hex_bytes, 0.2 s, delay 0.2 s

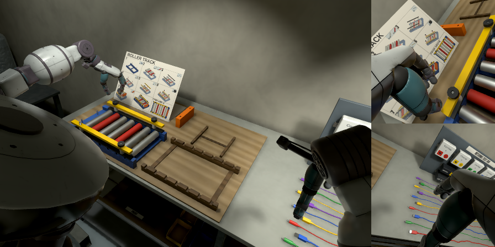R 342 475 376, 0 100 0, 72 0 70, 119, tips 21 -14 152, 30 130 154, 6 130 155. L -343 630 1124, 0 100 -1, -93 0 -37, 35, tips 21 -30 153, 30 -86 154, 5 -86 155. Base. Camera 795, 3 59 81, 100 -6 0

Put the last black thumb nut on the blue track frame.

80080080080080080000080080080080080080080080080079C7E181880080B62CB45800800800800800800800800800800800800
